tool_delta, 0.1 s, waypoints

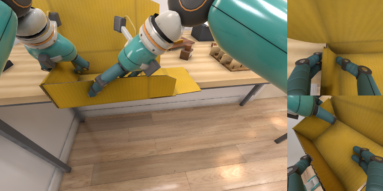R -81 188 244, -64 75 16, 49 23 84, 95, tips 0 -61 144, 12 53 147, -12 50 145. L -213 193 309, -16 83 53, 99 13 10, 15, tips 0 10 141, 12 -23 146, -12 -21 144. Base. Head -8 44. Camera 1024, 0 69 72, 100 0 0

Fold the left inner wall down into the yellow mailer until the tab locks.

R491503512502499507496t500507501i500500500m500505502 L499501503497500498485t500497500i500516496m500505499 B500500500 E502498
